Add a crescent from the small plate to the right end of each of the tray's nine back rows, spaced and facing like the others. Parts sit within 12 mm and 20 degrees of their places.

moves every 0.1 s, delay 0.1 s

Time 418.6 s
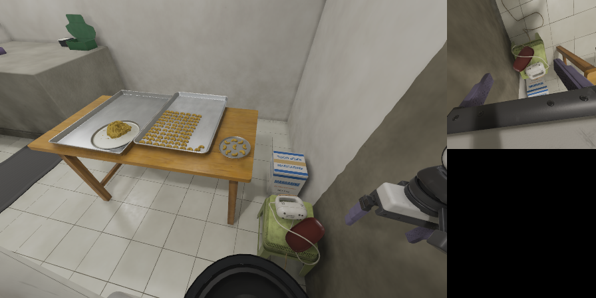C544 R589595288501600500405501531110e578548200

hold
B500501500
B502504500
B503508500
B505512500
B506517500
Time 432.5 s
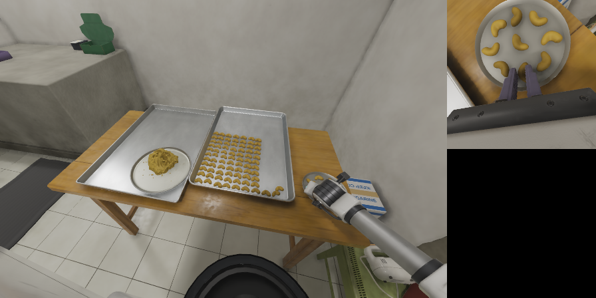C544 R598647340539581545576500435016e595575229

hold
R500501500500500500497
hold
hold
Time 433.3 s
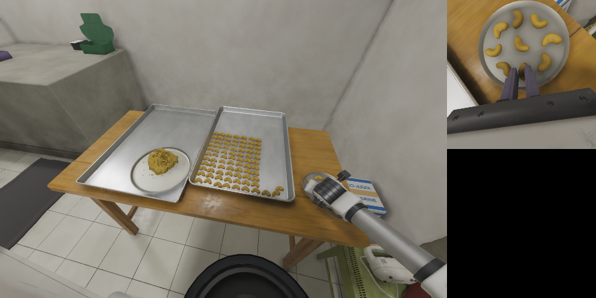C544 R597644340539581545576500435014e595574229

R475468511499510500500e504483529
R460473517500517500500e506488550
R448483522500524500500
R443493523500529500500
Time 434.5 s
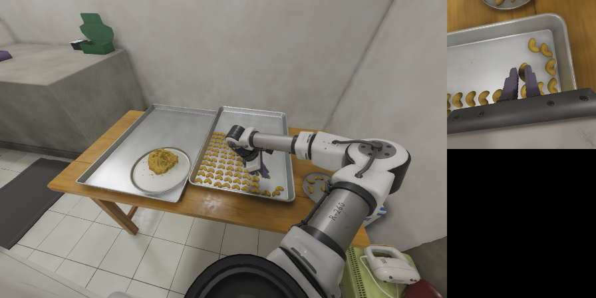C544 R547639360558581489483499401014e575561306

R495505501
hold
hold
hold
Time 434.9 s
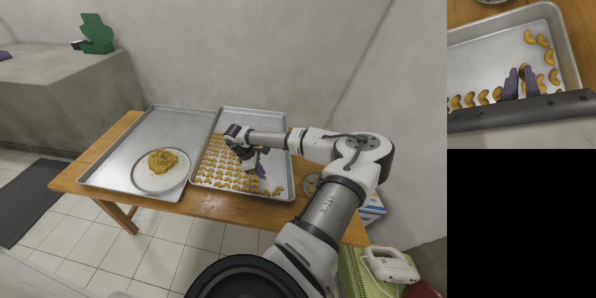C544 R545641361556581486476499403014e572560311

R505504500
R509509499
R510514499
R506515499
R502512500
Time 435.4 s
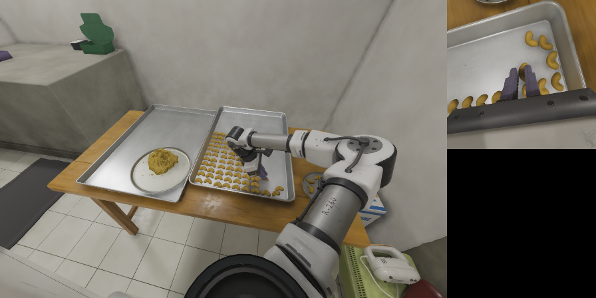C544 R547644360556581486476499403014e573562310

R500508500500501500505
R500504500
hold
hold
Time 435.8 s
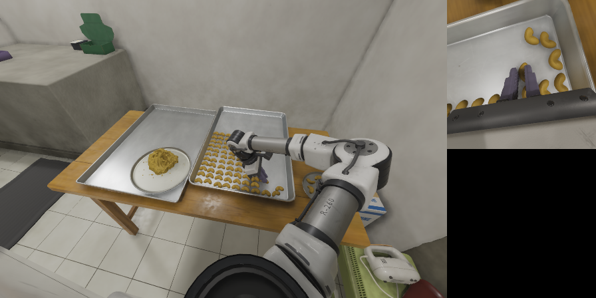C544 R548648360556581485475499403019e573564310

hold
hold
R501495500
R502489500500499500504
R504479500
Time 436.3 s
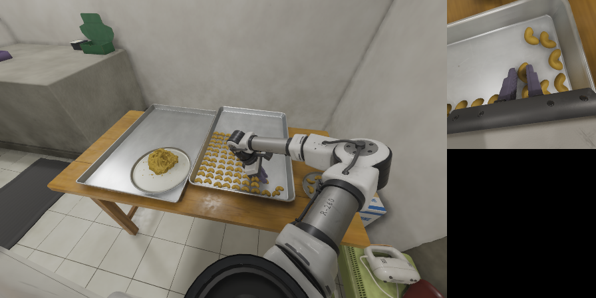C544 R548648360556581485475499403019e573564310

R509472499500498500500
R522468498500496500500
R536470497500493500500
R548480497500489500500
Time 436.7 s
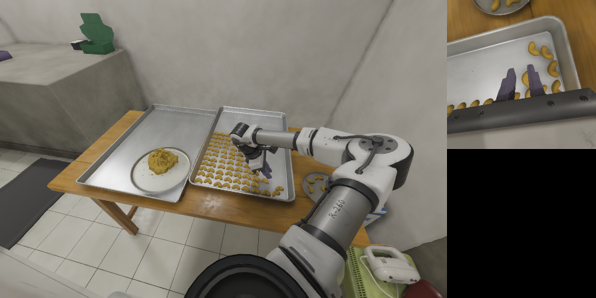C544 R552637360557581487479499402023e575557305

R554490496500486500500
R557498495500484500500
R558500495501484500500
R558501496501484500500
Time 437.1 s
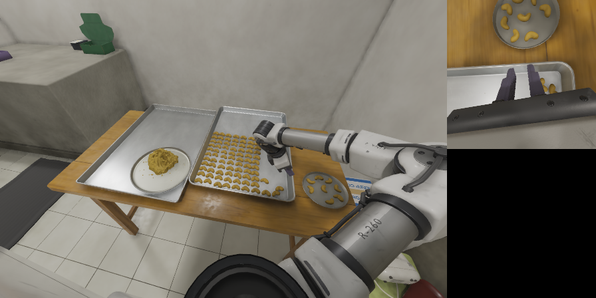C544 R573632358558582498497499400023e584550289

R557500496500484499500
R553502496500484499500
R548504496501484500500
R539507497501485500500
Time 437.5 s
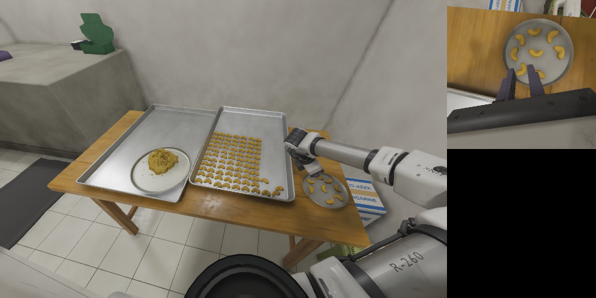C544 R597632357558581511520499402023e590548272

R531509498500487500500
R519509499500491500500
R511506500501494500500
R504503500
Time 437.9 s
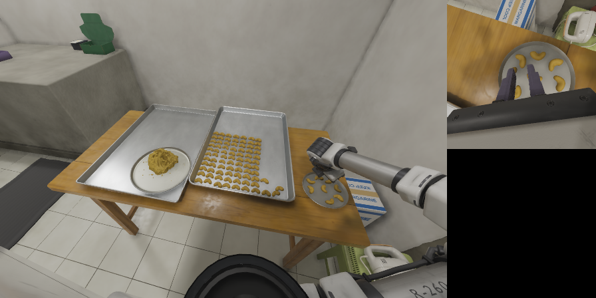C544 R610635355555581521537499407023e593550262

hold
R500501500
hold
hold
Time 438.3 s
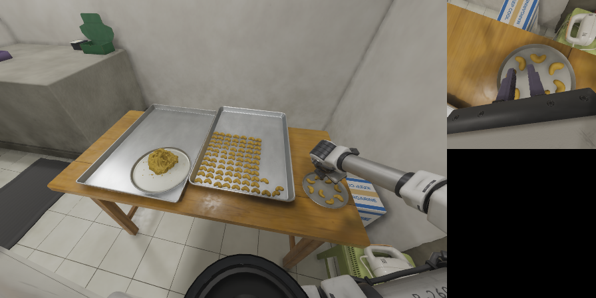C544 R611636355554581523539500408023e593550261

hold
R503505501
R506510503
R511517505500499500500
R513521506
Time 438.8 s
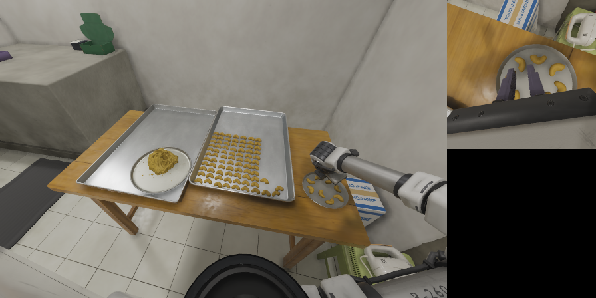C544 R612638356554581523539500408023e593552262

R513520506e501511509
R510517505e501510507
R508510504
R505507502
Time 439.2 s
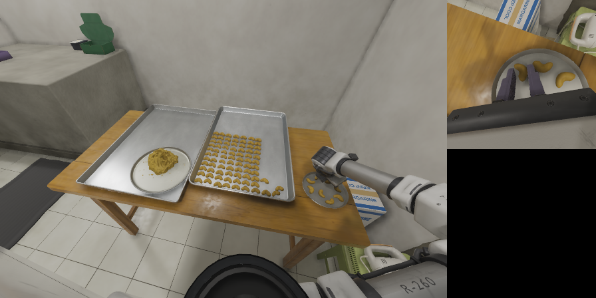C544 R617646358554581523540500408023e594557265

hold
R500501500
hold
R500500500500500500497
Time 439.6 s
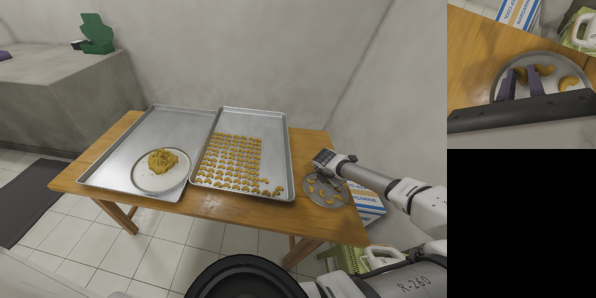C544 R618648359554581524540500408023e594559265

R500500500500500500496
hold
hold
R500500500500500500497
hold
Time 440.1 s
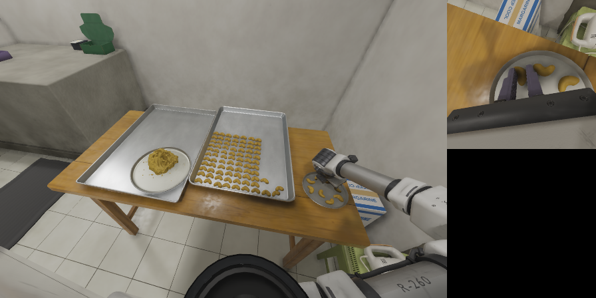C544 R618648359554581524540500408018e594559265

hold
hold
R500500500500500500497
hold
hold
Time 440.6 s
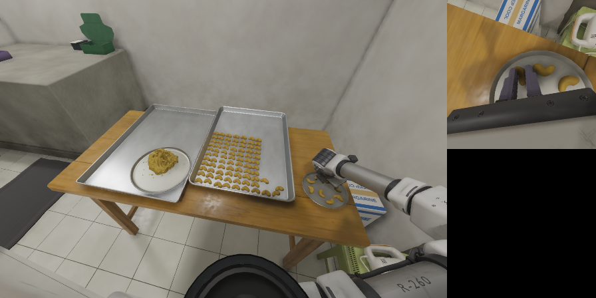C544 R618648359554581524540500408015e594559265

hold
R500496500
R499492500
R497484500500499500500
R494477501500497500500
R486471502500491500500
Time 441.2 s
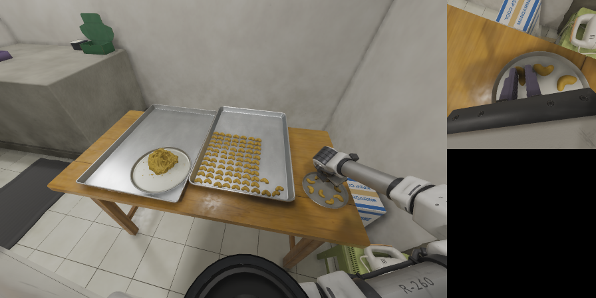C544 R618644359554581524541500409015e594557264

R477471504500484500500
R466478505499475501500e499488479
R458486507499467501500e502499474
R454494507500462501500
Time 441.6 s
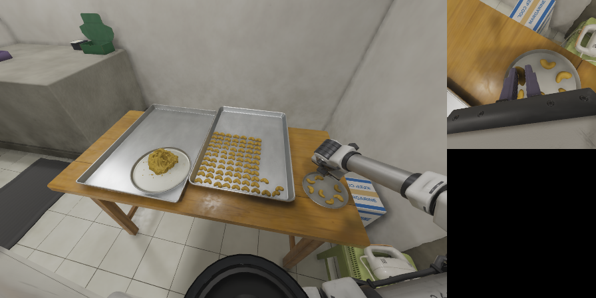C544 R607633361545581537564499423015e594550256

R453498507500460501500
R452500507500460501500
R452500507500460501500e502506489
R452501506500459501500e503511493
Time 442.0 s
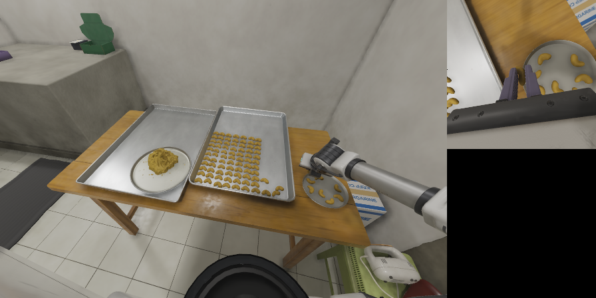C544 R590632363523582553592499462015e594549250

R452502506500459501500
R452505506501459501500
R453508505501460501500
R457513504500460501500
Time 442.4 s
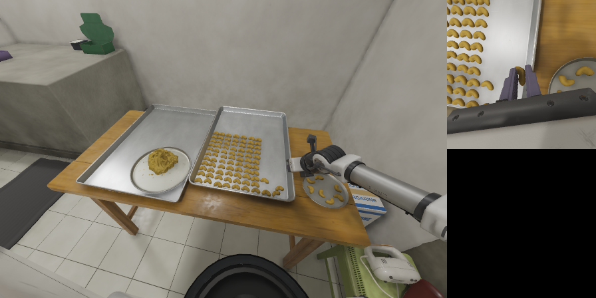C544 R570632365490582557598499518015e595554249

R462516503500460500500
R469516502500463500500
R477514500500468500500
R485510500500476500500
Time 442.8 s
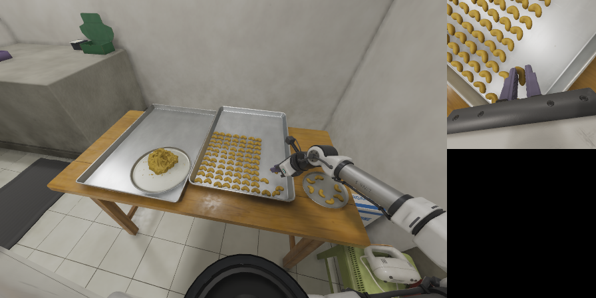C544 R555638367463582543575500566015e597570256

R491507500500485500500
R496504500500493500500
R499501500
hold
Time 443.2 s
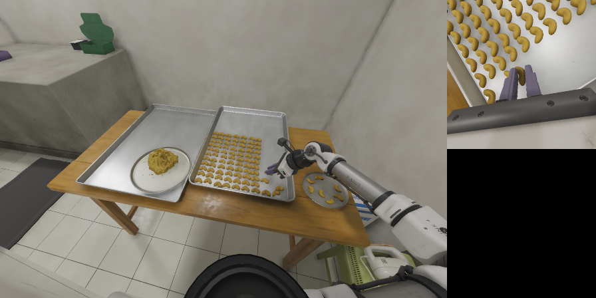C544 R550642367453582533557500582015e597577261

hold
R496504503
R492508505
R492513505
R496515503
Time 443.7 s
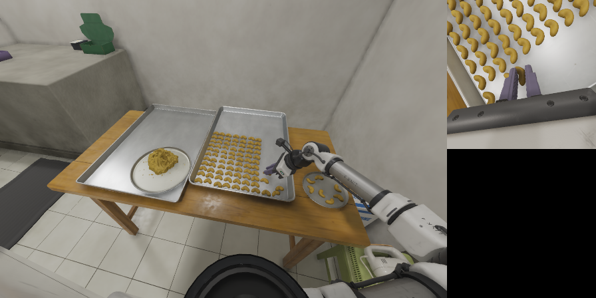C544 R549643368453582533557500582015e596578262

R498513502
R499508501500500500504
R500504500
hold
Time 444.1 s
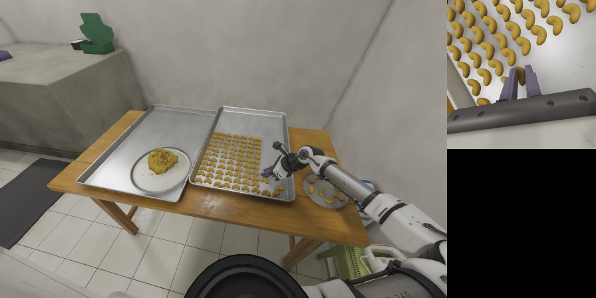C544 R548648369453582533557500582015e596580264

hold
hold
hold
hold
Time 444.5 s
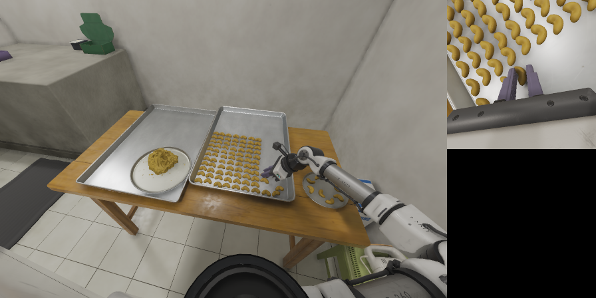C544 R548648369453582533557500582019e596580264

R500495500
R501489499500500500503
R504478497
R509469495500501500500
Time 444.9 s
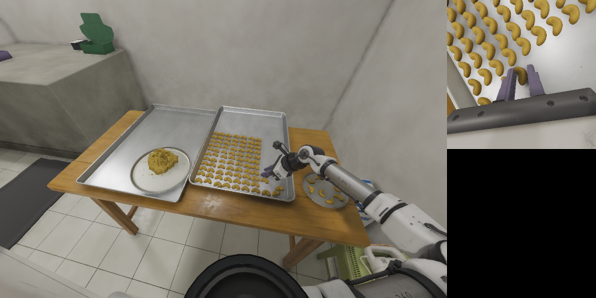C544 R548646368453582532557500582022e596578263

R522466490500504500500
R536470483500506500500
R548481477500509500500
R553491474500511500500
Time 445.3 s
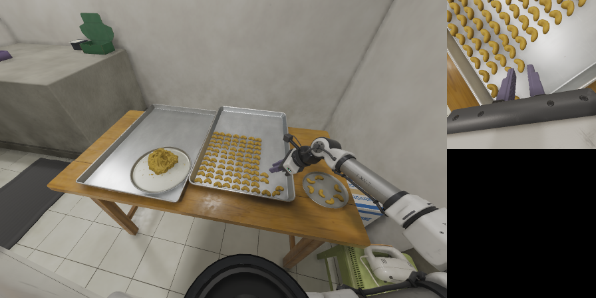C544 R559633363456582536562500579022e597572252

R556498473500512500500
R556500473500512500500
R556500473500512500500
R556500473501513501500
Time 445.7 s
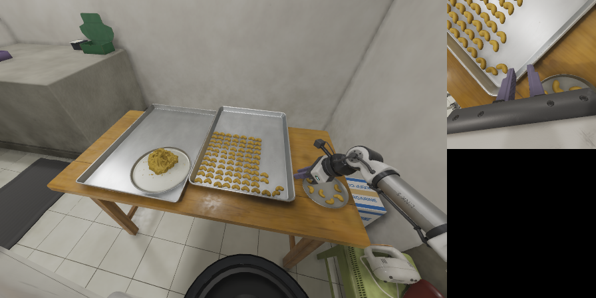C544 R579632353461582542573499568022e597573239

R557500472501513500500
R556501472500512500500
R552502475500512500500
R548505477500512500500
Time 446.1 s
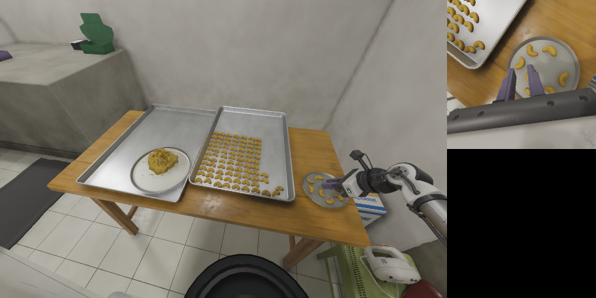C544 R602631342469582549584499554022e595574227

R539507481500512500500
R530509486500510500500
R520509491500507500500
R511508495499504500500
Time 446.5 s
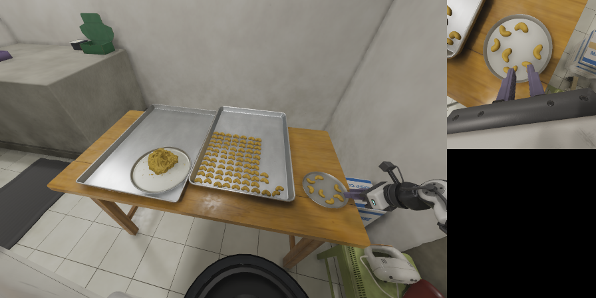C544 R619635333477581554592500539022e593577221

R505504498
R501501500500501499500
R500500500
hold
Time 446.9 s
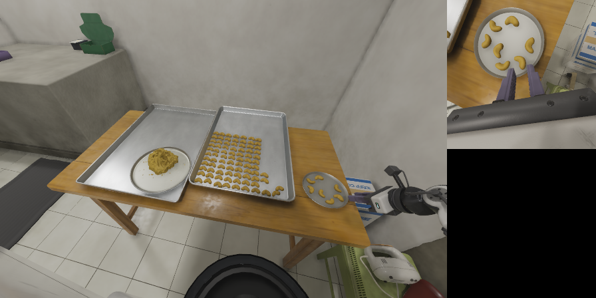C544 R621636332479582554593500537022e593577221

R500501500
R499505503
R497510506
R495517510
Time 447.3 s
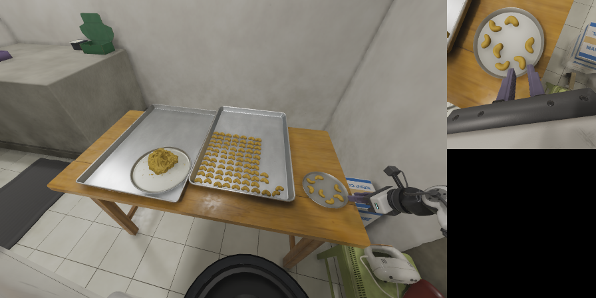C544 R621637333480582554593499536022e593577221

R494521512
R495520512
R496517511
R497512508
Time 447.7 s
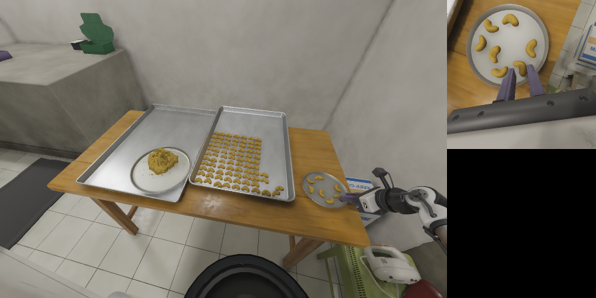C544 R619644337479582554593499537022e594581225

R499507504
hold
R499501501
R499500501500500500497
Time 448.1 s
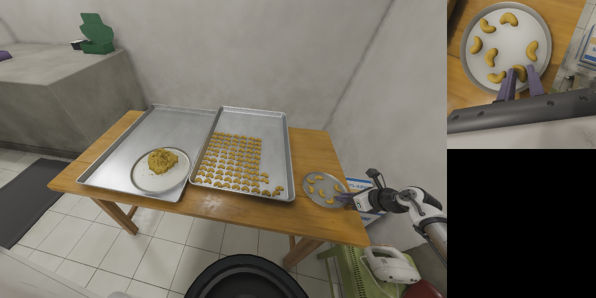C544 R618648339479582554593499537022e594583227

hold
R500500500500500500496
hold
hold
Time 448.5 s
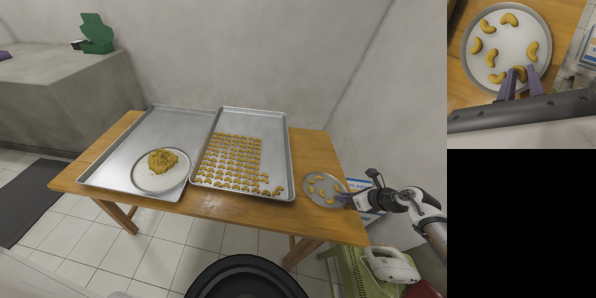C544 R618648339479582554593499537022e594582227

R500500499500500500497
hold
hold
hold
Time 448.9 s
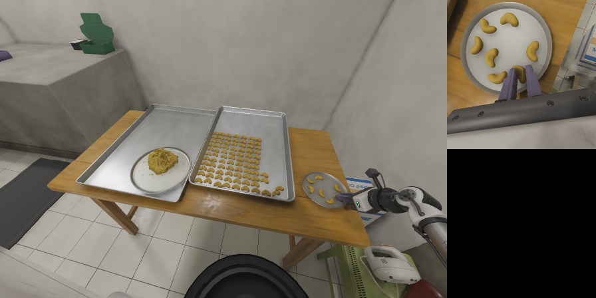C544 R618648339480582554593499537017e594583226

hold
R500500501500500500497
hold
R500500500
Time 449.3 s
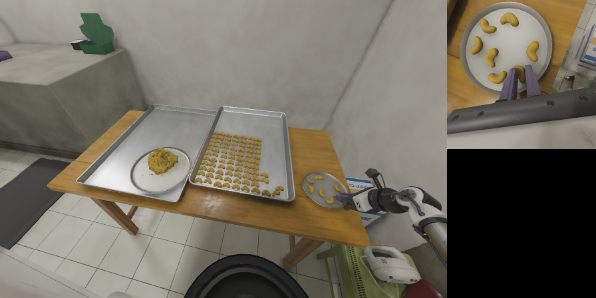C544 R618648339479582554593499537016e594583227

hold
hold
R500495501
R498488501
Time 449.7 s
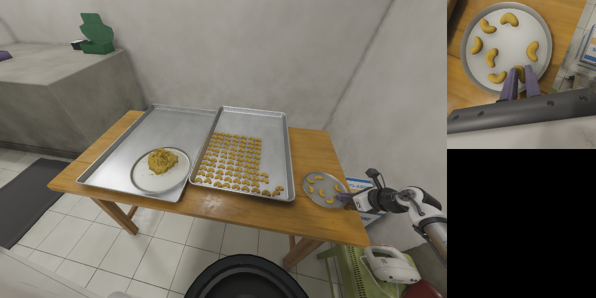C544 R618648339479582554593499537015e594582226

R495476503
R489468506500499500500
R474467514500497500500
R458474522500494500500e503479512
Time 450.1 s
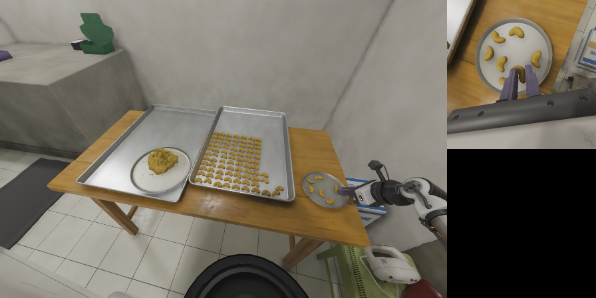C544 R613636342479582554593499538015e595576227

R447485528500492500500e504483519
R442494530500491500500
R440500530499491501500
R441499531500491500500
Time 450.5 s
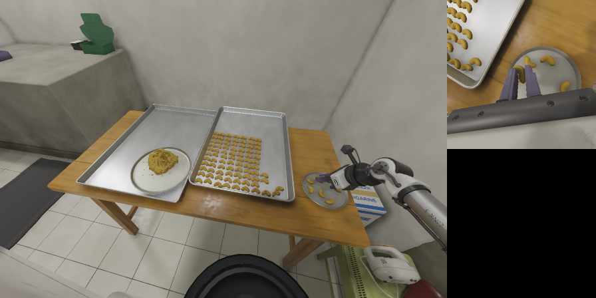C544 R593632353473582551588499547015e596571233

R441501530500491500500
R441504530500490500500
R445509528500490500500
R451515525500491500500
